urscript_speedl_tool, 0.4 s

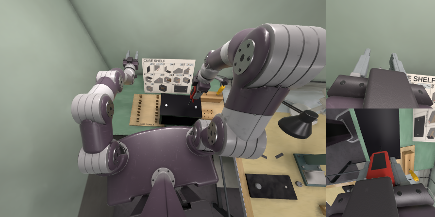R 176 553 345, -7 100 1, 5 -1 100, 46. L -211 607 699, 4 -2 100, 100 5 -4, 48. Base. Camera 1760, 0 91 41, 100 0 0

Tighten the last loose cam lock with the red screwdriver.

speedl(in_tool([-0.113, -0.003, 0.000, 0.00, 0.00, 0.00]), a=5) # right
rq_move(155) # right
speedl(in_tool([0.000, 0.000, 0.000, 0.00, 0.00, 0.00]), a=5) # left
rq_move(124) # left
set_base([0.000, 0.000, 0.000])
